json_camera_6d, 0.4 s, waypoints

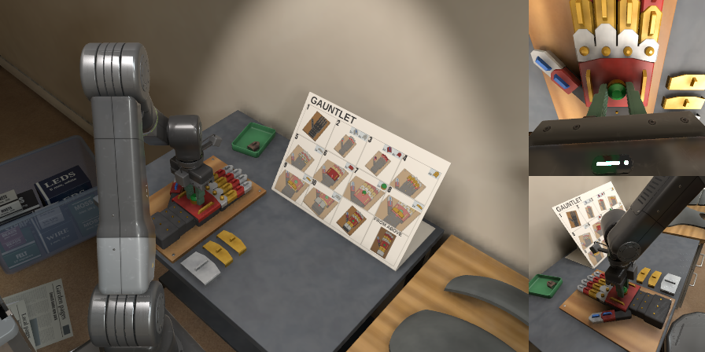R -184 56 1402, 1 73 69, 78 42 -46, 27. Base. Camera 1057, 0 -73 -69
{"arm": {"position": [-0.184, 0.056, 1.402], "rotation": [0.622, -0.540, 0.567, 0.783, 0.423, -0.456], "gripper": 0.027}, "base": [0.000, 0.000, 0.000]}

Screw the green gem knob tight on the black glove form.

{"arm": {"position": [-0.185, 0.056, 1.402], "rotation": [1.000, -0.001, -0.006, -0.004, 0.685, -0.729], "gripper": 0.000}, "base": [0.000, 0.000, 0.000]}
